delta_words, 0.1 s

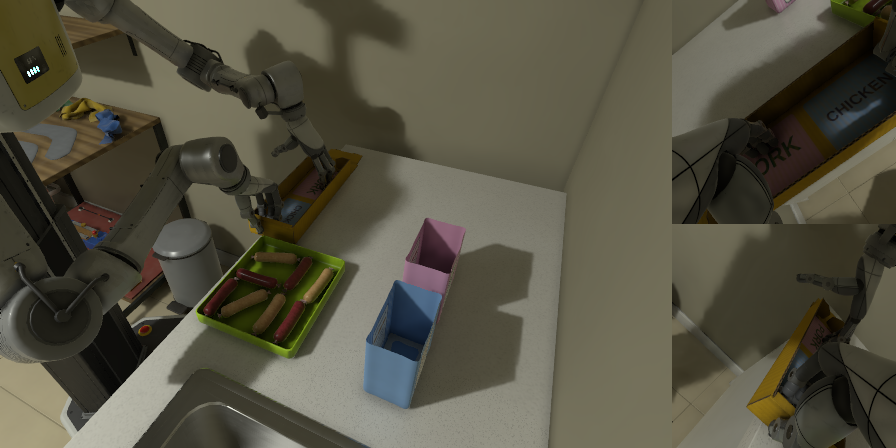R -172 578 688, 12 98 -15, 39 10 91, 3, tips 17 41 133, 24 61 135, 7 60 133, -11 60 129. L -108 573 901, -32 93 15, -85 -36 39, 104, tips 7 27 125, 25 -128 124, 7 -126 124, -11 -130 120. Base. Camera 607, -1 64 77, 100 1 0

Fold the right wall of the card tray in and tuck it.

R up 1 tipaway 1 cw 2 tipleft 4 close 3t492526488i499490496m499489494r500499499 L left 4 down 12 away 3 tipaway 2 tipleft 4t500501499i500499499m499492501r500501500 B500500500
